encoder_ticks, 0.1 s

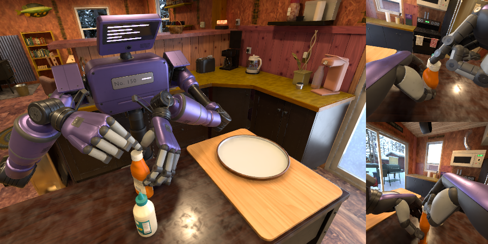R joints 48 39 -18 125 -119 68 -135, 739 -175 1198, 22 65 -73, 88 19 43, 0, tips 37 77 140, 30 83 218, 11 76 130, -17 70 116, -39 68 105. L joints 64 10 -58 112 24 -85 104, 744 -171 1071, 16 -69 -71, -97 -22 0, 72, tips 27 -33 217, 37 -131 219, 7 -130 220, -22 -126 213, -48 -156 191. Torso joints 428. Camera 1319 -278 1595, -78 41 -48, 48 87 -5
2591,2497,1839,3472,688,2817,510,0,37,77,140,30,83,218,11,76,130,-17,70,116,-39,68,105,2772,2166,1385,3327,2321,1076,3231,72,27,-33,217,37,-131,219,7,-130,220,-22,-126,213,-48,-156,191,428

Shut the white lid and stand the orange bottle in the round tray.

2630,2496,1842,3469,704,2855,529,0,37,77,140,29,85,219,10,76,131,-17,70,116,-39,68,105,2773,2166,1386,3327,2322,1075,3232,57,28,-52,214,36,-122,218,7,-122,218,-22,-126,213,-48,-156,191,428
